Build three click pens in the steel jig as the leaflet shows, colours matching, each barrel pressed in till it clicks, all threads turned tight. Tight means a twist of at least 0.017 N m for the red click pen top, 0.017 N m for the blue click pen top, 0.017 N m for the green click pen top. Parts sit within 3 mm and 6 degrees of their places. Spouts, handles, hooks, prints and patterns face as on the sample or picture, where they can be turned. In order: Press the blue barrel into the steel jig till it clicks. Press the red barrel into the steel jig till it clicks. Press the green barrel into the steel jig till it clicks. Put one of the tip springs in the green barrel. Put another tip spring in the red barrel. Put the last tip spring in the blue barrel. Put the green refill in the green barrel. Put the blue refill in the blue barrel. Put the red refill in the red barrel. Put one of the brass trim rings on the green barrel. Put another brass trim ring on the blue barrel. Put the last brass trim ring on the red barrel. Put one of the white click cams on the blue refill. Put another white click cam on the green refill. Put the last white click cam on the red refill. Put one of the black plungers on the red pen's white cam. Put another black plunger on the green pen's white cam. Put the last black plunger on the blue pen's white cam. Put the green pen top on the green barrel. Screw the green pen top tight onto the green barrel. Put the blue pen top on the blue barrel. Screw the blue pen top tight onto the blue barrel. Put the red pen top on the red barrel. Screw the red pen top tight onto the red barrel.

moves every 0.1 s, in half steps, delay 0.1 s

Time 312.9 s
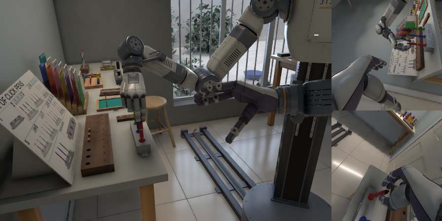C523 R476580432498600501533501406023t515528624i524565626m507566625r490540566l479539559e529565488 L526560381417552481547549427096t515512623i521394624m504394625r487393622l472396602e655551389

R495498507499430496500e429422547
R495496505499468496500
hold
R498498502
hold
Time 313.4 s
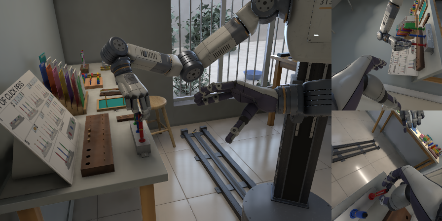C523 R475579433500600501561500420023t515528624i524565626m507566625r490540566l479539559e520555493 L526560380417552481547549427096t515512623i521394624m504394625r487393622l472396602e655551389

R498500502500500500500
hold
Rt500504500i500494500m500495500
hold
Ri500493500m500495500
Rt500503501i500495500m500494500
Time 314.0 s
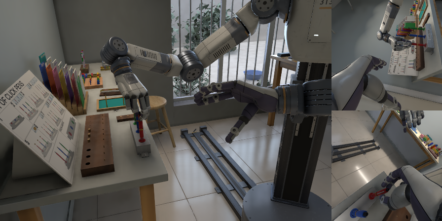C523 R475579433500600501561500420015t515531624i524560626m507562625r490540566l479539559e520555494 L526560381417552481547549427096t515512623i521394624m504394625r487393622l472396602e655551389

Rt500503501
Rt500504500
Rt500503499i500498499m499499499
Rt500504499i500500499m499499499
R500500500500512500500m500498500e504500518
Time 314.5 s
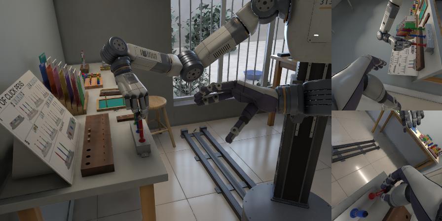C523 R475579433500600501561500420007t515534625i524556626m507558626r490540566l479539559e520555494 L526560381417552481547549427096t515512623i521394624m504394625r487393622l472396602e655551389

R500500500500534500500t500504499i499497500m500498500e511508537
R502500500500564500500t500507498i499494499m500496499r500500498l500501499
R502500500500592500500t500509497i499493498m500495497r500500497l501500497
R502500498500610500500i499495498
R502500498500616502500m500496498r500500497l501501497
